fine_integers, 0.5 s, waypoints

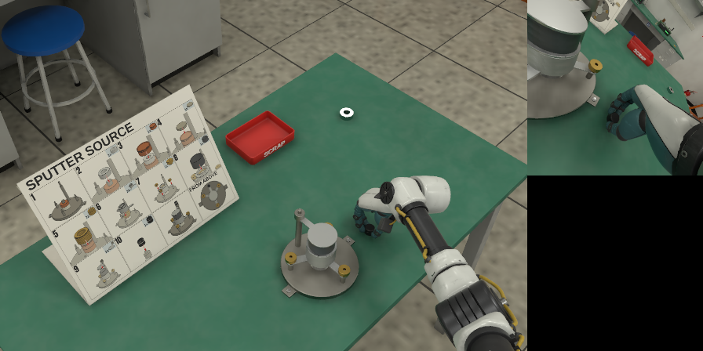R 522 -585 15, 0 0 -100, 100 1 0, 14, tips 15 32 125, 24 60 125, 6 62 126, -10 43 56, -22 42 51. Base. Camera 38 185 1166, 49 -45 -74, -68 -73 -1
52238,-58545,1501,-22075,-22342,9,1392,1530,3198,12453,2412,6024,12519,649,6155,12570,-1003,4316,5590,-2170,4173,5064,0,0,0

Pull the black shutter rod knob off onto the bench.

52226,-58457,1563,-22066,-22363,-120,3167,1520,2193,12368,2421,7047,12515,654,7223,12476,-1003,4116,5890,-2170,3973,5463,-5,15,0
